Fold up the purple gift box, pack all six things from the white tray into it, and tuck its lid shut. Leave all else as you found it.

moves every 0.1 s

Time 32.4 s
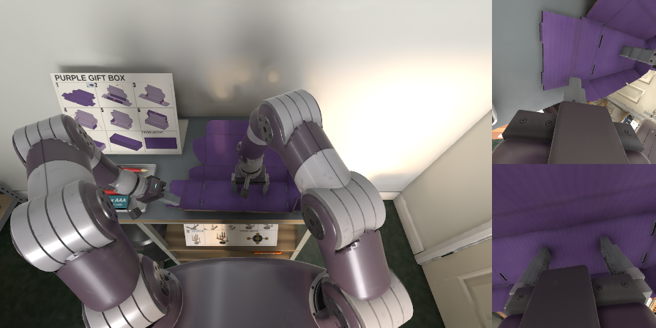C555 R506692355501600500600499498092e520574325 L444687342565576504576435494000e422579316 E500555

L495501496
R502508499500500499500
hold
hold
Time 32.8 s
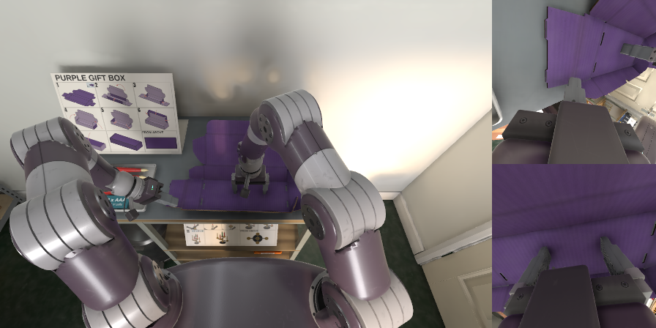C555 R506692355501600500600499498092e520574325 L444687341566575504575434494000e420581316 E500555

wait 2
L501500501
hold
L501499501
hold
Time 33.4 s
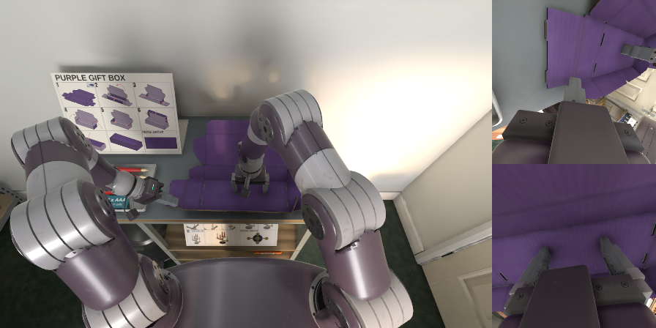C555 R506692355501600500600499498092e520574325 L444687342566575504575434494000e420581316 E500555

hold
hold
L498501479
L499502459500501500500
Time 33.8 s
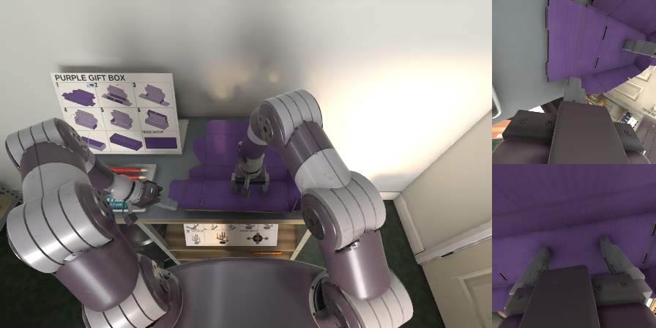C555 R506692355501600500600499498092e520574325 L443687336566575504575435494000e419580315 E500555

L513501462
L528500478500501500500
L531499500
L525498519500501500500
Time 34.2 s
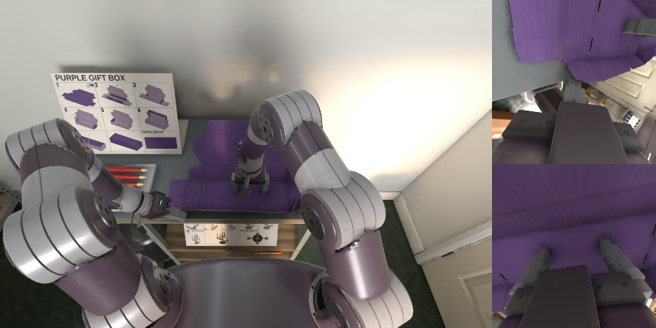C555 R506692356501600500600499498092e520574325 L453687330566575503575435493000e423578312 E500555

L515497533
L509495538
L514494533
L523495524
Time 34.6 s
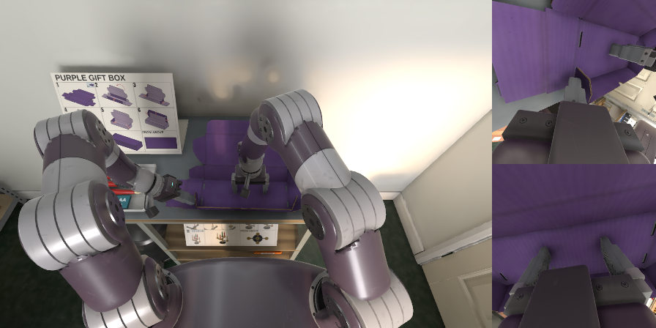C555 R506692355501600500600499498092e520574325 L459685344566575502575435492000e430578318 E500555

L529496510
L525498499
L497499503503500500500
L468500515505500499500
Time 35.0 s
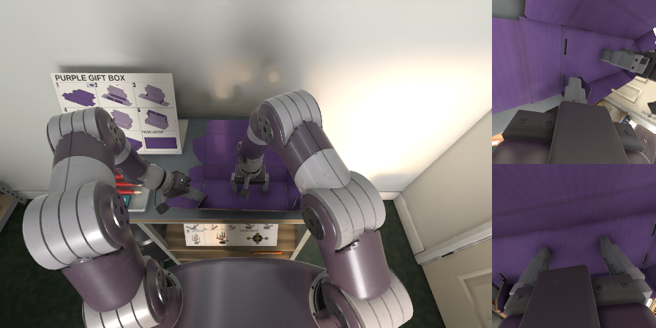C555 R506692356501600500600499498092e519574325 L462685346565575505575435490000e434577319 E500555

L454502524506500499500
L456503530506500500500
L465504538506500501500
L476504546506499501500
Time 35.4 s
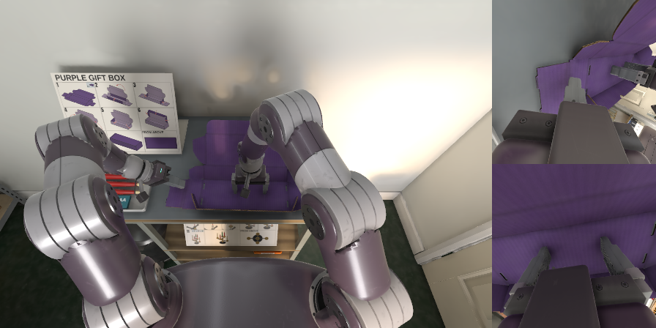C555 R506692355501600500600499498092e520574325 L446686361566574511575436485000e425584321 E500555

Re498506501 L488503551506499501500e495517522
L500502551507500501500
L519502539507500501500
L533501521507499501500
